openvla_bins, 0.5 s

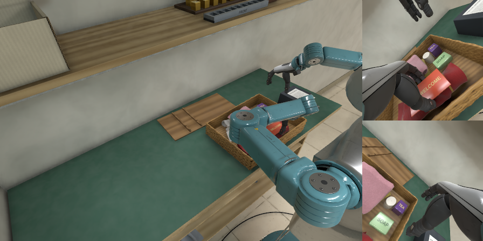R 466 -166 1069, 6 75 66, -56 -52 64, 84, tips 15 -3 125, 21 96 126, 4 96 125. L 427 32 1019, 6 75 66, 56 52 -64, 57, tips 15 -9 125, 21 -81 126, 4 -81 125. Base. Camera 794, -6 -75 -66

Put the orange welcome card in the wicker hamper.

128 128 128 128 128 128 224 128 128 128 128 128 128 128 128 128 128 130 130 128 128 128 112 128 128 128 128 128 128 128 128 128 128 128 128
